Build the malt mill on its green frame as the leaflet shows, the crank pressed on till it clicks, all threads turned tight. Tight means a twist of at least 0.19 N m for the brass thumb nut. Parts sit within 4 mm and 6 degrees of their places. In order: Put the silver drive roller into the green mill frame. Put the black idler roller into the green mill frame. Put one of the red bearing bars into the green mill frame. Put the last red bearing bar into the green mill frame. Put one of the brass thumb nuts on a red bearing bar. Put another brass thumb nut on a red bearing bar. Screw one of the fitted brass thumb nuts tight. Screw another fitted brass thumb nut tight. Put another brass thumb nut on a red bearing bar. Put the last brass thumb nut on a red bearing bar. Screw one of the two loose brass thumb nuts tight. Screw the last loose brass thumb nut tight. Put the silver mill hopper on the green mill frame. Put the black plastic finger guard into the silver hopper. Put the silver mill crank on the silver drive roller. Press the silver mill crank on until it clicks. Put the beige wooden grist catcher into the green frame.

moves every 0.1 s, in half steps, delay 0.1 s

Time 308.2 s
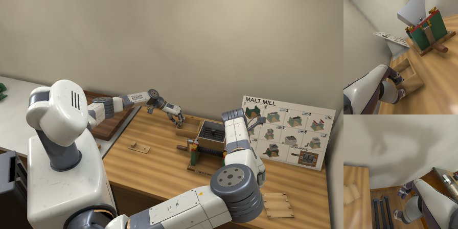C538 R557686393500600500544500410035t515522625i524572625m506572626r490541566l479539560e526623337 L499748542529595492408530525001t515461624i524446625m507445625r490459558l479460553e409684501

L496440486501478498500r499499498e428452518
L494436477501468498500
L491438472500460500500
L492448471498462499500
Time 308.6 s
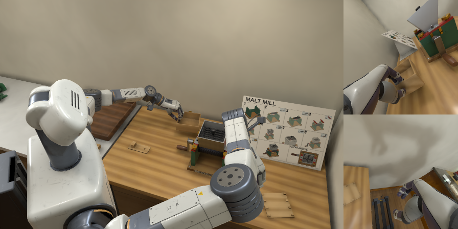C538 R557686393500600500544500410035t515522625i524572625m506572626r490541566l479539560e526623337 L498736538530596499405530505001t515461624i524446625m507445625r490458556l478459551e393673504

L495456476499468498500
L496462478499472498500
L495466482498474499500
L497470482498476499500
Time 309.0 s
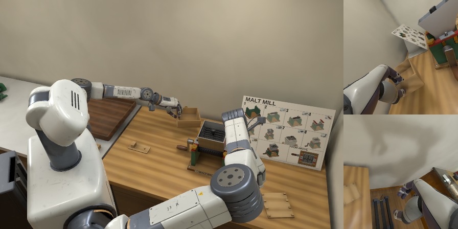C538 R557686393500600500544500410035t515522625i524572625m506572626r490541566l479539560e526623337 L496728534530595505406530485001t515461624i524446625m507445625r490458556l478459551e386662505

L497476482498478499500
L497482482501478498500
L496482484500476500500
L495486480500470500500
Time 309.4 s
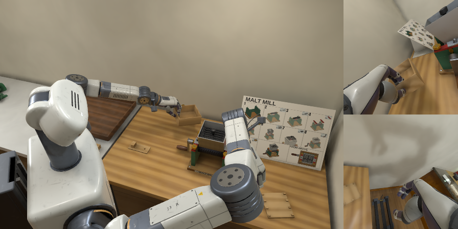C538 R557686393500600500544500410035t515522625i524572625m506572626r490541566l479539560e526623337 L496724530529595509410530470001t515461624i524446625m507445625r490458556l478459551e383658505

L494492477500464500500
L493504473501456498500
L494518471501452498500
L494536469501450498500
